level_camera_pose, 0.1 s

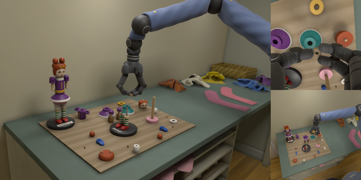R 0 387 1160, -1 100 1, 90 0 43, 8, tips 0 -16 158, 15 14 160, -15 15 161. Camera 488, 2 30 95, 100 -6 0
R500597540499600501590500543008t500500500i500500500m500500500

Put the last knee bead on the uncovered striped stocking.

R498592528500600500583500556000t500502499i500499500m500497499
